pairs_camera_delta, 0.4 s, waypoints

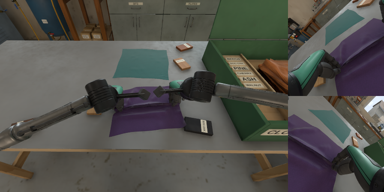R 118 24 533, 1 64 77, -10 -77 64, 0, tips 15 37 125, 22 50 126, 4 51 126, -13 47 122, -28 49 110. L -95 43 516, -1 64 77, 10 77 -63, 0, tips 16 -37 125, 23 -51 126, 4 -49 126, -13 -47 122, -28 -49 109. Base. Head 0 38. Camera 1234, 0 -66 -75

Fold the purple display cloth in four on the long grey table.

R: position x=+0 y=-9 z=-11 rotation rx=-0.2 ry=+0.0 rz=+0.1 thumb thumb_x=+2 thumb_y=+17 thumb_z=-6 index index_x=-1 index_y=-10 index_z=-4 middle middle_x=+0 middle_y=-6 middle_z=-3 ring ring_x=+0 ring_y=+1 ring_z=+0 little little_x=+0 little_y=+1 little_z=+0 | L: position x=+1 y=-10 z=-10 thumb thumb_x=+0 thumb_y=-18 thumb_z=-7 index index_x=-2 index_y=+9 index_z=-4 middle middle_x=+1 middle_y=+5 middle_z=-3 ring ring_x=+0 ring_y=+0 ring_z=+0 little little_x=+0 little_y=-1 little_z=+0 | base forward=+0 left=+0 turn_left=+0.0 | head pan=-0.1 tilt=+0.0
